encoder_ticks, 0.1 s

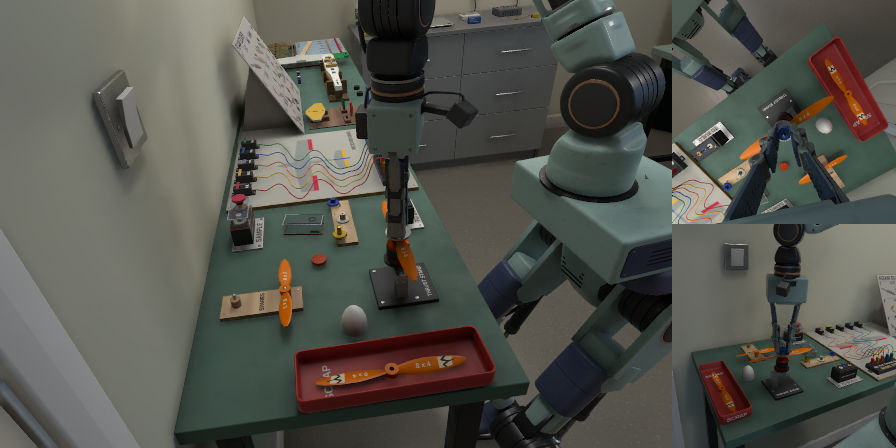R joints 66 35 92 123 -39 65 -107, 387 47 137, 0 0 -100, 46 89 0, 20. Torso joints 333. Camera 567 540 494, -15 -81 -57, -97 23 -8
2798,2446,3095,3449,1603,2783,833,20,333

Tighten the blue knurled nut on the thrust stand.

2799,2433,3088,3449,1615,2775,867,0,333
